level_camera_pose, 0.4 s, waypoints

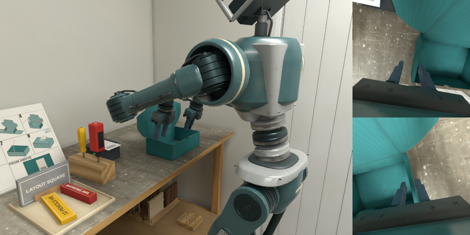R 61 421 1323, -29 93 20, 58 1 81, 26. L -72 389 1109, -18 97 14, 61 0 79, 40. Base. Camera 507, 0 27 96, 100 0 0
R515605581471593520558501581026 L482597527482597514561500579040 B500500500

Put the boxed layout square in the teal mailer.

R518594576485599508548500588077 L471591505488599510574502567040
